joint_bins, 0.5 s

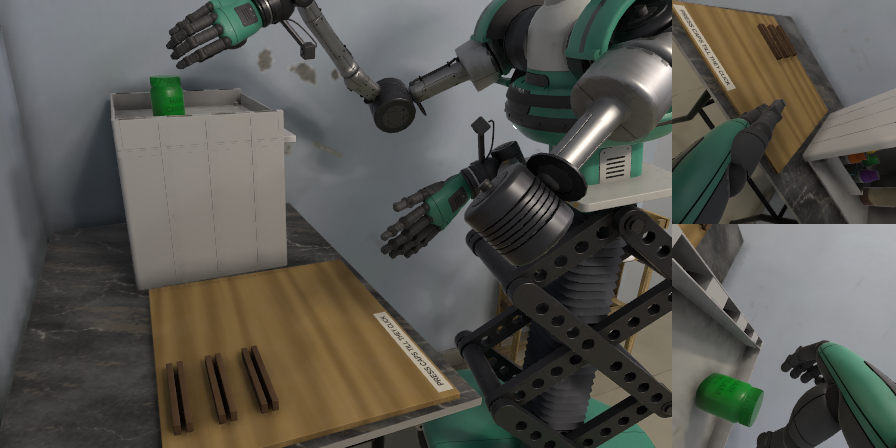R joints 65 11 -23 91 33 -70 -67, 703 -74 1086, 85 -18 -50, 20 98 0, 76, tips 15 1 125, 21 92 126, 4 92 125, -13 93 122, -27 93 108. L joints 61 26 -111 134 -22 -114 -154, 352 -4 835, 80 -56 -24, -42 -79 44, 30, tips 56 -104 75, 27 -144 97, 4 -153 102, -17 -144 98, -40 -123 85. Torso joints 203. Base. Camera 528 879 1146, -8 -93 -37, -100 8 1

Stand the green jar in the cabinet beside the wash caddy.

127 128 127 111 131 143 118 201 128 128 128 128 128 128 128 128 128 128 128 128 128 128 128 128 128 128 128 128 128 128 79 128 128 128 128 128 128 128 128 128 128 128 128 128 128 128 128 128 128 128
